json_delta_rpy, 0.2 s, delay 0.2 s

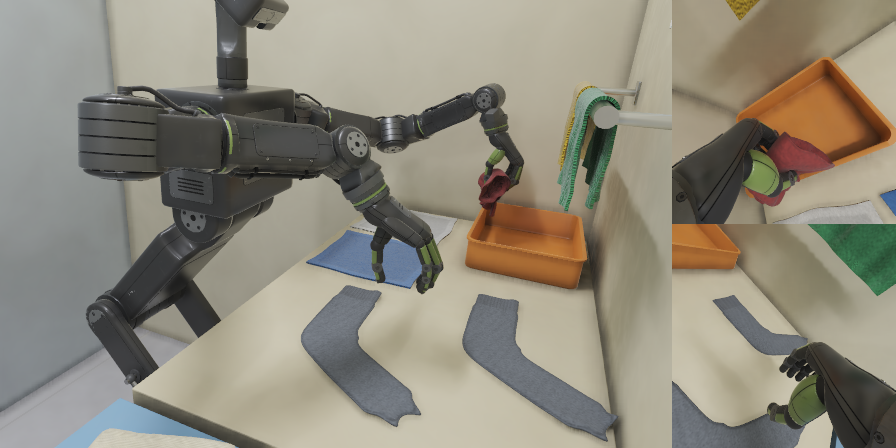R 473 -200 959, 0 0 -100, 97 26 0, 48, tips 15 15 124, 21 78 126, 4 78 125, -13 79 121, -27 81 109. L 554 387 986, -26 -4 -96, -96 -12 27, 19, tips 15 -27 125, 21 -63 126, 4 -60 125, -12 -56 122, -27 -57 110. Base. Camera 632 -884 1293, -35 87 -34, 92 39 5

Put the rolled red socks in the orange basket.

{"left": {"position": {"x": 11.1, "y": 9.1, "z": -8.1}, "rotation": {"roll": -0.1, "pitch": 0.8, "yaw": -0.4}, "grip": 0.16}}
